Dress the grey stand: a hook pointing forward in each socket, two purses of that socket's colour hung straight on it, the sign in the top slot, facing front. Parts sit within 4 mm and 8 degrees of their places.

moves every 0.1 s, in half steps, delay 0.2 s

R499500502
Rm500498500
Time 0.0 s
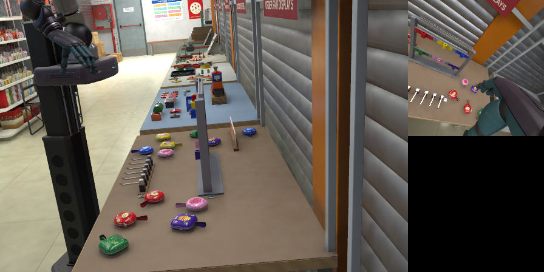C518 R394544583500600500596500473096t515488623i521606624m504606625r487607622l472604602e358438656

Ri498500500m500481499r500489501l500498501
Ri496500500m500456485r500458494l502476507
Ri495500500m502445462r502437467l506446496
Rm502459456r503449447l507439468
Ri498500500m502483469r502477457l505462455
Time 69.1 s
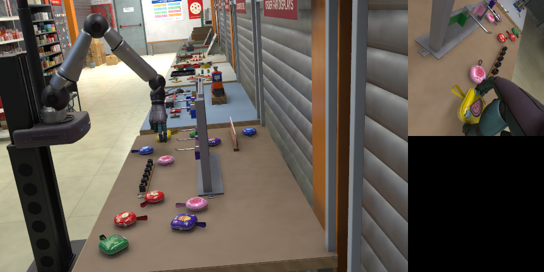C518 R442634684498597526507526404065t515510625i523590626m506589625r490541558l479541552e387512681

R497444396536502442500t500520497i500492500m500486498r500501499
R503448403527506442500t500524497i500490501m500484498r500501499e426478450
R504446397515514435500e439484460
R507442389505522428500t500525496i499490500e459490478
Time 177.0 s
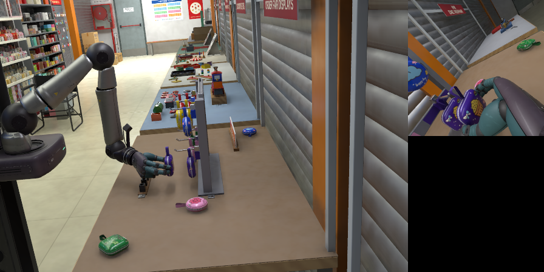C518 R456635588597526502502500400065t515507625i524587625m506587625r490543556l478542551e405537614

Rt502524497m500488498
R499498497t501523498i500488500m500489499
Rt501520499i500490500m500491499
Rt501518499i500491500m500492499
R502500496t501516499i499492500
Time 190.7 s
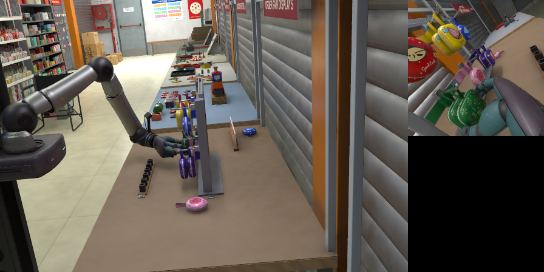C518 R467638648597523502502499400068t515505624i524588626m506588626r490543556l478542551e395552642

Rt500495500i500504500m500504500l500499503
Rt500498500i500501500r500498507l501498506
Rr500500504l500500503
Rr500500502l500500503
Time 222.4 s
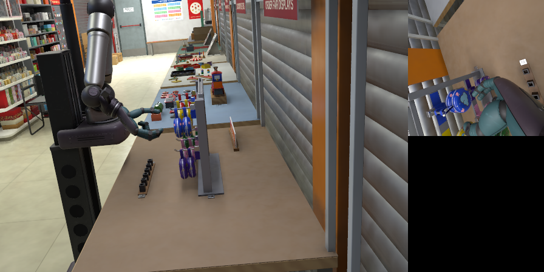C518 R451592591594507533511587452050t515514624i524579626m506579626r490540566l478539560e405497643

R535382579518438493500t500503500
R551390583512434492500t500499500i500499500m500499500
R565398592503432493500t500504499i499497499m500497499r500500499l501500499
R572406595495434491500t500502500i499500500m500499500r500499500l501500500
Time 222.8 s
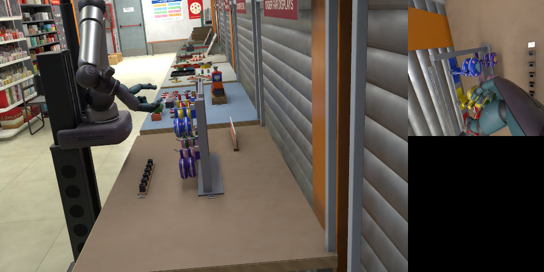C518 R453571605579498562528591468034t515522625i524571625m506571625r490540566l478539560e395494653

R580416602484436491500i500501500
R584426607476440490500m500501500
R590442614470442489500
R593456617464446488500r500501500
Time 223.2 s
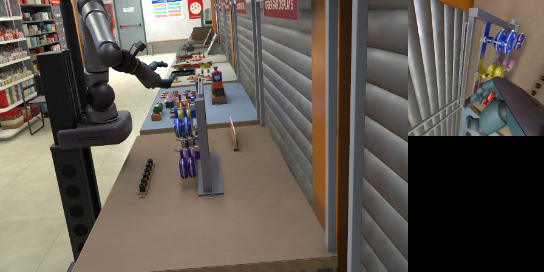C518 R465555623548499588542588478032t515524624i523570625m506570625r490540566l479539559e392494656

R594472620460450487500
R593488621456452485500
R591508623454456484500
R588524624453458484500
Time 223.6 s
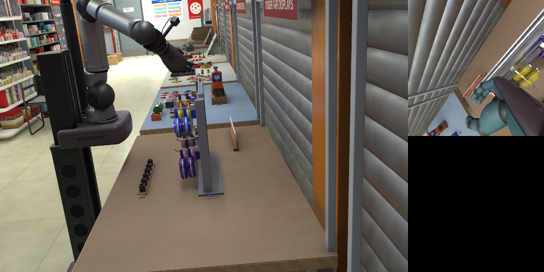C518 R480548644517518597556580476032t515524624i524571625m506570625r490540566l479539560e391494658

R583542619451460483500
R578556617450460480500
R573572613450460480500
R566582609448462479500
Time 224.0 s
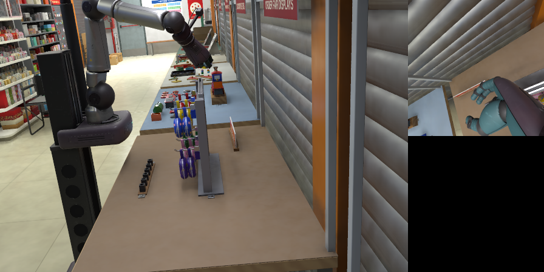C518 R495554665495545589570566471032t515524624i524571625m506570625r490540566l479539560e395494659

R560592603448464479500
R553600599447464477500e557514534
R547608593447464477500
R542614588448464475500
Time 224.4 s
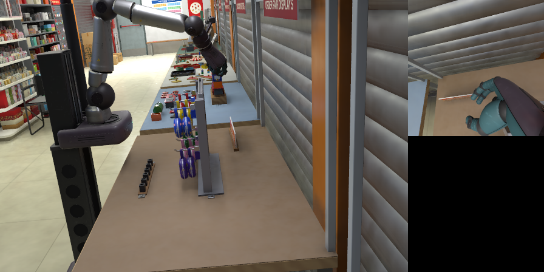C518 R507570684482571568584547472032t515524624i524571625m506570625r490540566l479539560e405496661

R536620583447466472500
R531626579447466472500
R524632574447466470500
R521634568449466471500
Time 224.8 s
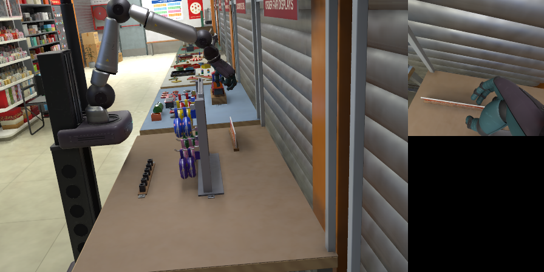C518 R515591699483591537595526480032t515524624i524571625m506570625r490540566l479539560e416499668

R515634561457468473500
R513628551467474475500
R508614536481482483500
R505594524490490489500
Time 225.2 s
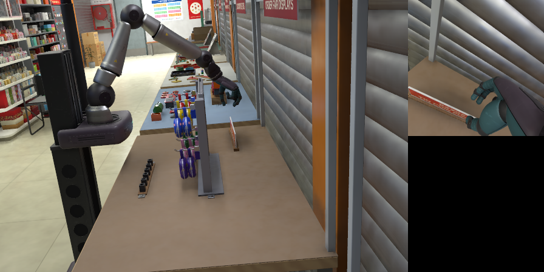C518 R519614711494600507600506496032t515524624i524571625m506570625r490540566l479539560e425507685

R502558510
R499528502
R499506497501500498500
hold
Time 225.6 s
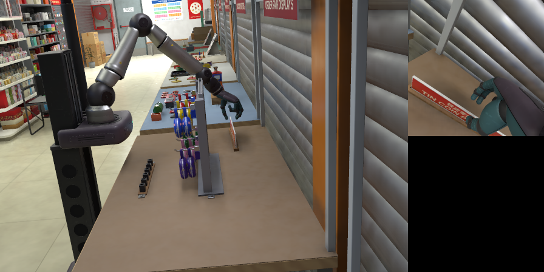C518 R520629715500600500600500503032t515524624i524571625m506570625r490540566l479539560e430516699

hold
R499522497t500505500i500495500m500496500
R499544497
R499560497t500501500i500498500m500499500
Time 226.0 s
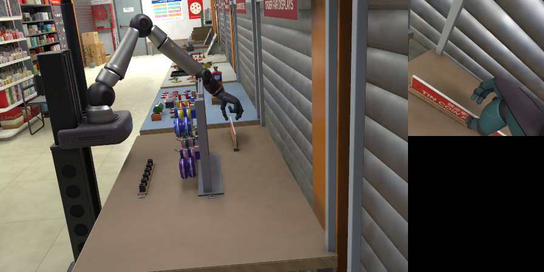C518 R520630715500600500600500503032t515524624i524571625m506570625r490540566l479539560e430517700

R499556497t500505499i500498500m500498500r500500499
R499538497t499500500i499500500m500501500r499500500
Rt500505499i500497500m500498500r500500499l500500499
Rt501509498i499495499m500495499r500500497l500500497
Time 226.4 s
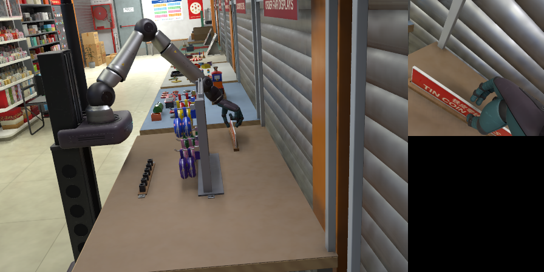C518 R521640715500600500600500503023t515529624i524566625m506567625r490540566l479539560e434522703

Rt500503500i500496500m500496500r500500501l500500501
Rt500501501i500496500m500496500r500500501l500500501
Rt499499502i501497501m500496501
Rt500502500i501496500m500496500
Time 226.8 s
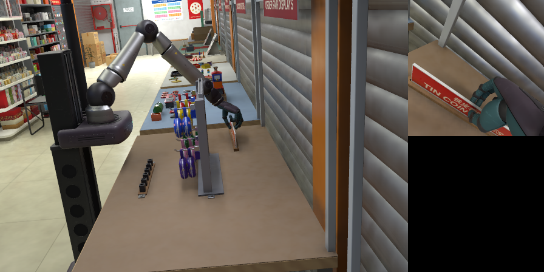C518 R521641715500600500600500503014t516534623i523562625m506563625r490540565l479539559e435523704

Rt500505500i500495500m500495500
Rt500506500i500494500m500495500
Ri500495500m500495500
Rt500505500i500494500m500495500
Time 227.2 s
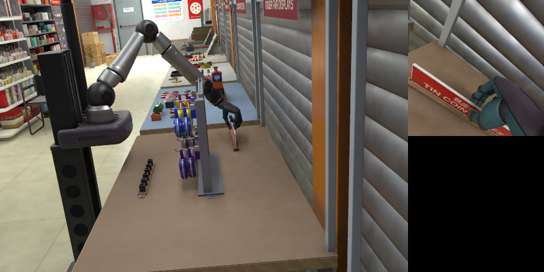C518 R521641715500600500600500503006t515536624i524557626m506558625r490540566l479539559e435523704

Rt500503499i499498499m500499499
Rt500508497i499496498m500498498r500500499l500500499
Rt501514495i498494497m500496497r500500497l500500497
Rt502516494i498492497m499494497l501500497
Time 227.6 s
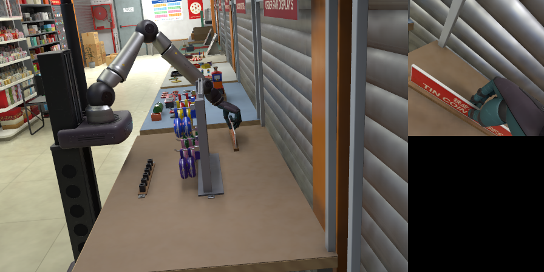C518 R521641715500600500600500503002t515537625i524554626m506555625r490540566l479539559e435523704

Rr500500497
Ri498491497m499493497r500500497l501501498
Rl501500498
Rr500500497l500500498
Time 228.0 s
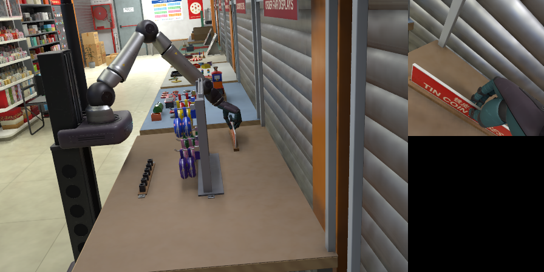C518 R521641715500600500600500503000t515540624i524555626m506555625r490540562l479539556e435523704

Rr500500497l500500498
hold
Rm500494497r500501498l500501498
hold
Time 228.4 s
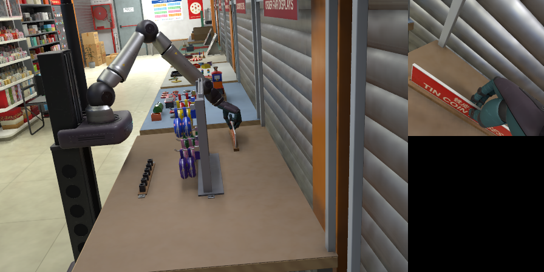C518 R521641715500600500600500503000t515539624i524554626m506554625r490540559l479540553e435523704

R497496497
Rr499501499l500501499
hold
R499498497
Rr500501499
R499498497
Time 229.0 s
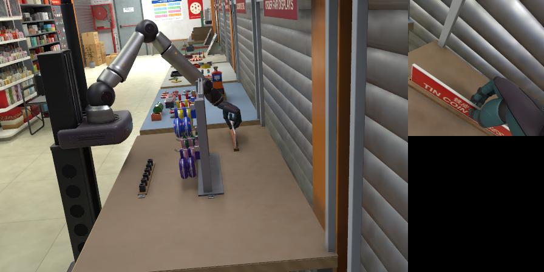C518 R521641715500600500600500503000t515539624i524554626m506554625r490541557l478541551e435523704

hold
R499484497
R499460497
R498432484
R499412458
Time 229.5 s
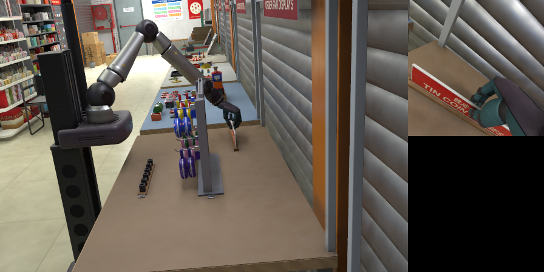C518 R521641715500600500600500502000t515539624i524554626m506554625r490542556l478541551e435523704

R500398430
R499390408
R497388396499500502500
R496386389
